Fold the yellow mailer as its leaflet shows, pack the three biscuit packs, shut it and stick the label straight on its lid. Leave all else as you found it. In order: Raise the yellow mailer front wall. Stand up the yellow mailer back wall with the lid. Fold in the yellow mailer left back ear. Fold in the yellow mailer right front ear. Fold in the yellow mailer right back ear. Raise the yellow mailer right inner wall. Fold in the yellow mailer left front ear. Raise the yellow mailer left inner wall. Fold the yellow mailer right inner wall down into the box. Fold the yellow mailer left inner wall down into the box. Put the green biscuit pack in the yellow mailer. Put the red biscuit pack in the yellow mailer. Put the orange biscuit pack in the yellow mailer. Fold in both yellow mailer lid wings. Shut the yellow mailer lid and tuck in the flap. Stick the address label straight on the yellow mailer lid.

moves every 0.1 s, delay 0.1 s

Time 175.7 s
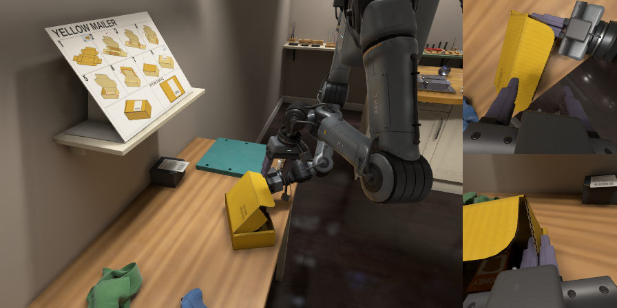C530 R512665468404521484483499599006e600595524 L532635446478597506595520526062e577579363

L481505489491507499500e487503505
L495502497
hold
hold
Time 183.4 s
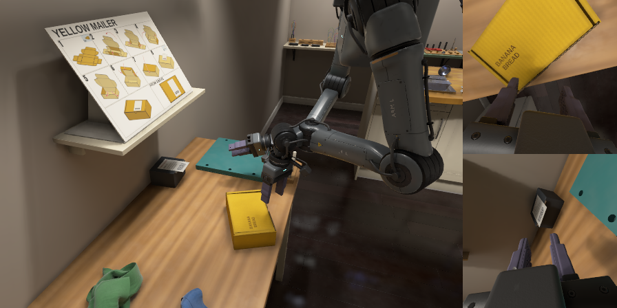C530 R497648514406533513535589528031e611593552 L535652440491600497564508576062e590586378

R494500518482508498500 L518486504502469499500e460491473
R499500506 L518487506502469500500e462490477
L516488506502469501500e464491483
L514490506503470502500e466492490
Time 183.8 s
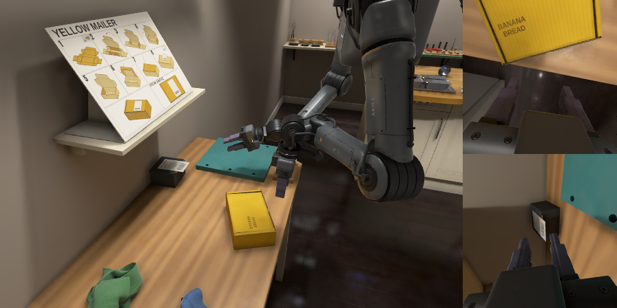C530 R495648521409538514539592503031e612592554 L542646442492600496527506596062e576583369

L510493505503471503500e471495494
L506496503503474503500e477495497
L503499502502484502500e487498500
hold
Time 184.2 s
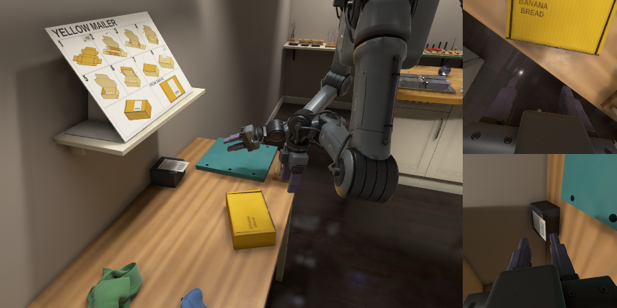C530 R495648520409538514539592504031e612592554 L546643444489599497481501598062e561579366

hold
hold
hold
B505506497
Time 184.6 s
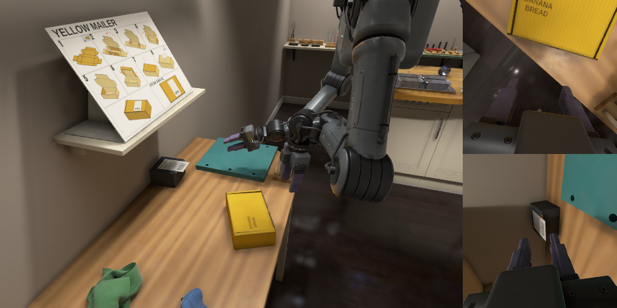C530 R495648520409538514539592504031e612592554 L547643444489599497479501598062e561580366

B514517492
L497499498 B524528487
B531536483
B535541480
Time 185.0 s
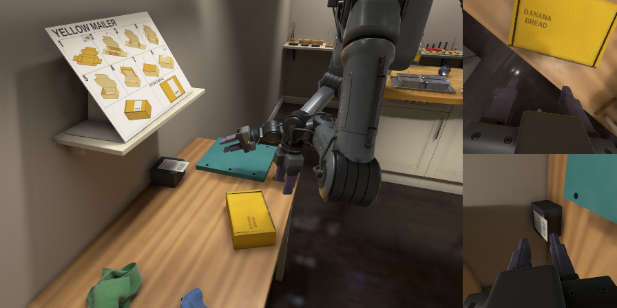C530 R489648518409538516539592503031e606592548 L539643440489599497481501598062e552579362

B537543479
B535541481
B530535483
B522526487
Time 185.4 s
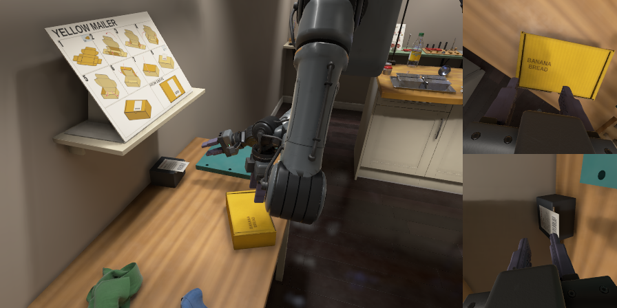C530 R471648511410538522539592500031e591592534 L516643430489599498487501599062e525579351

B513516492
hold
hold
hold
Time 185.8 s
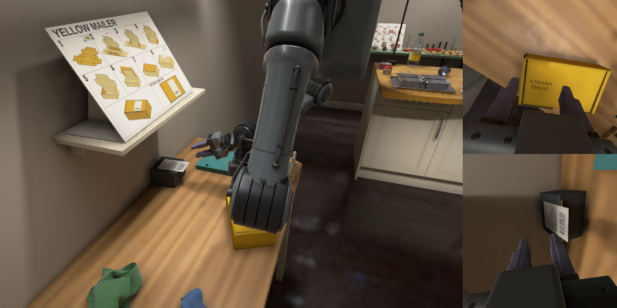C530 R464648509411538524539592499031e584592529 L507643427489599498490501599062e513579348

hold
hold
hold
R503506493495502500503 L499500497500498500464
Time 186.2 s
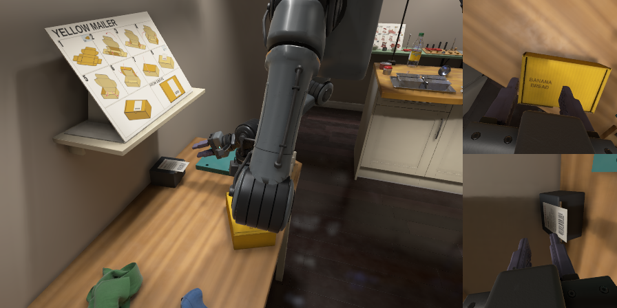C530 R464648509411538524539592499031e584592529 L508643427489599498490501599062e513579348

R505511487490504499500 L498499494501497500500e513499494
R504508489493503499500 L500499494501498499500e513499495
Le504500498
hold
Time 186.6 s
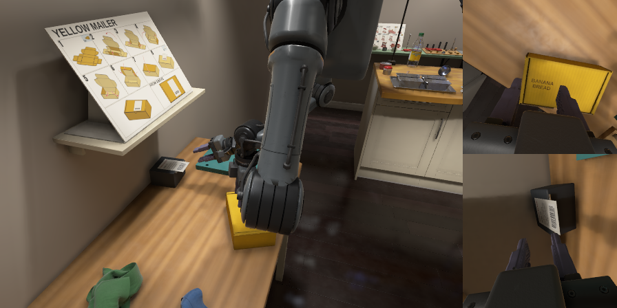C530 R466651505412541524539591489034e585593525 L507643425490599499487500599047e517579346

R500500501 L499500500
hold
hold
hold
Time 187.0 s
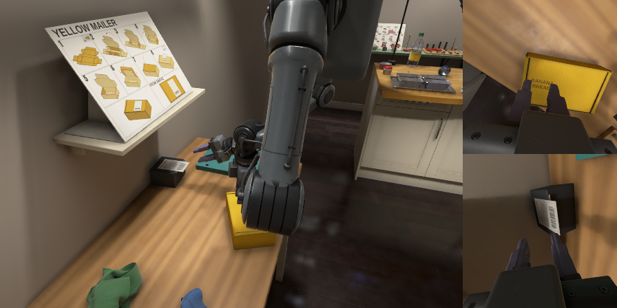C530 R466651505412541524539591489034e585593525 L507643425490599499487500599026e517580346

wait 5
R492520505501499506500
R483538510503498511497
R479534508503499510500
R479524505501500507500
